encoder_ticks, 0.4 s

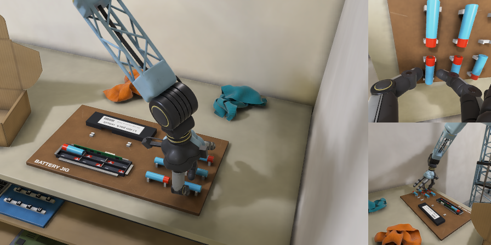R joints -2 104 -44 97 -47 -46 64, 494 -377 50, 17 -13 -98, 98 -11 18, 27, tips 0 -26 176, 30 124 157, 0 24 178, -30 124 157. Torso joints 932. Camera -275 -498 839, 78 14 -61, 21 -98 4
2028,3234,1548,3157,1512,1521,2777,27,0,-26,176,30,124,157,0,24,178,-30,124,157,932

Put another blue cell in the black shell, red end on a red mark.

2028,3246,1546,3142,1516,1524,2785,27,0,-26,176,30,125,157,0,24,178,-30,125,156,931
